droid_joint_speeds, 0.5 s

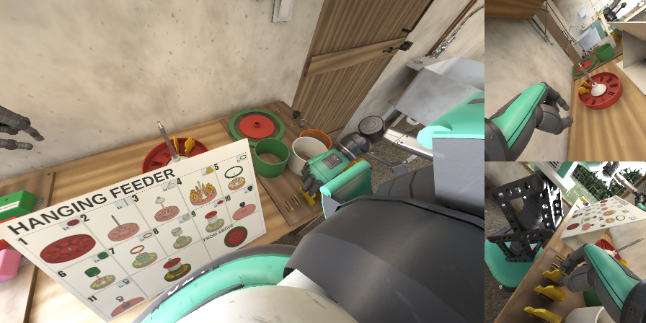R joints 104 131 -123 127 114 -77 -97, 169 -356 70, 0 11 -99, 6 99 11, 0, tips 15 40 124, 24 54 125, 6 54 125, -10 41 64, -22 40 58. L joints 79 53 -68 69 131 -75 -72, 558 230 240, 6 -34 -94, -16 93 -34, 5, tips 15 -33 125, 16 -61 126, 6 -44 75, -10 -40 66, -22 -39 60. Torso joints 321. Base. Head -31 50. Camera 88 -40 519, 50 -33 -80, -52 -85 3

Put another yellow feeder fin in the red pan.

[0.08, -0.16, 0.48, 0.10, 0.28, -0.33, 0.31, 1.00, 0.000, 0.004, -0.002, -0.002, -0.005, -0.002, 0.001, -0.003, -0.002, 0.000, 0.000, -0.008, 0.000, 0.002, -0.005, 0.01, -0.01, 0.00, -0.01, 0.00, 0.00, 0.00, 0.95, 0.000, 0.000, 0.000, 0.000, 0.000, 0.000, 0.000, 0.000, 0.000, 0.000, 0.000, 0.000, 0.000, 0.000, 0.000, -0.003, 0.000, 0.000, 0.000, 0.00, 0.00]
